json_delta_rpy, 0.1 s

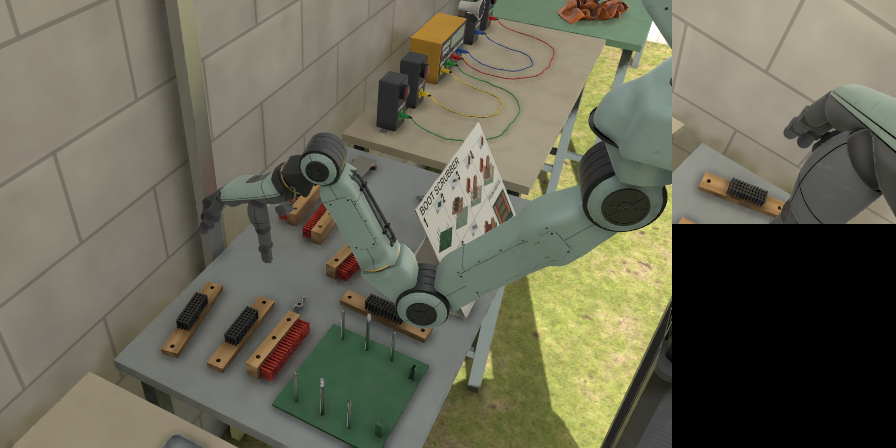R 682 208 1130, 16 15 -98, 98 7 17, 115, tips 19 -12 148, 27 124 149, 5 125 150, -16 125 145. Base. Camera 53 941 1942, 38 -68 -63, -87 -50 1

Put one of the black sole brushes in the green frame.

{"arm": {"position": {"x": 8.1, "y": 0.0, "z": -6.6}, "rotation": {"roll": -2.9, "pitch": -1.7, "yaw": 4.5}, "grip": 0.93, "thumb": {"thumb_x": 0.1, "thumb_y": -14.1, "thumb_z": -3.8}, "index": {"index_x": 0.0, "index_y": 7.1, "index_z": -2.8}, "middle": {"middle_x": 0.0, "middle_y": 2.6, "middle_z": -1.0}}}
